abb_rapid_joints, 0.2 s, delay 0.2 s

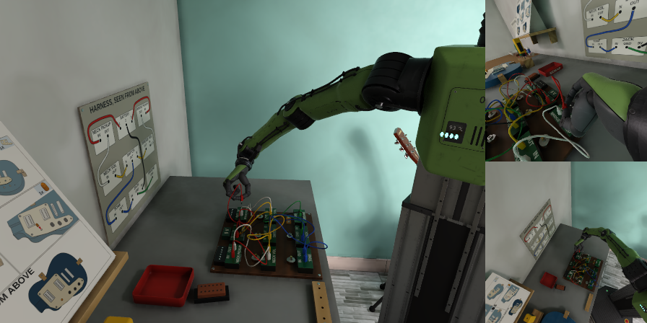R joints -46 62 35 77 105, 143 -583 871, 26 67 -70, 94 -33 3, 0, tips 17 35 106, 20 54 108, 6 45 62, -10 43 56. Torso joints 763. Base. Camera 804 99 1412, -65 -66 -38, -71 71 -2
MoveAbsJ [-45.8,62.1,35.4,77.1,105.4], vmax, fine, tool0;
g_MoveTo 0.0;
Set_thumb [16.9,35.0,106.2];
Set_index [20.0,54.2,108.5];
Set_middle [6.4,44.8,62.2];
Set_ring [-10.4,43.1,55.7];
Set_torso [763.1];
Set_base [0.0,0.0,0.0];

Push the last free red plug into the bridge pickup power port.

MoveAbsJ [-45.6,61.0,36.7,74.7,104.1], vmax, fine, tool0;
Set_thumb [18.3,45.1,101.1];
Set_index [20.7,44.3,102.3];
Set_middle [6.4,44.9,62.1];
Set_ring [-10.4,43.4,56.2];
